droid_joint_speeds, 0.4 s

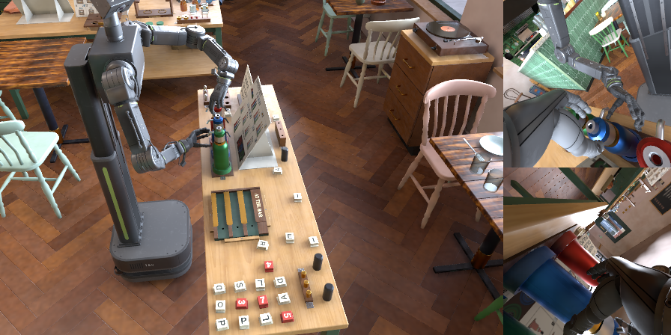R joints 15 36 -86 95 -99 -48 40, 385 -39 111, 100 0 0, 0 100 0, 81, tips 13 -8 104, 18 87 105, 3 87 105, -11 87 102, -23 84 88. L joints 76 24 -89 90 111 -68 -67, 434 -19 270, 0 0 -100, 58 81 0, 47, tips 13 -9 104, 20 -69 105, 5 -70 105, -8 -34 55, -18 -33 50. Torso joints 864. Base. Camera 414 -1614 1312, 8 74 -66, 99 -12 -1

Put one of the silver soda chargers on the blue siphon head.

[-0.01, 0.01, -0.03, 0.02, 0.00, -0.04, -0.01, 0.00, 0.000, 0.000, 0.000, 0.000, 0.000, 0.000, 0.000, 0.000, 0.000, 0.000, 0.000, 0.000, 0.000, 0.000, 0.000, -0.09, 0.80, 0.07, 0.51, -0.07, 0.15, 0.18, 0.58, 0.000, -0.002, 0.000, 0.000, 0.008, 0.000, 0.000, 0.008, 0.000, 0.000, 0.000, 0.000, 0.000, 0.000, 0.000, 0.000, 0.000, 0.000, 0.000]
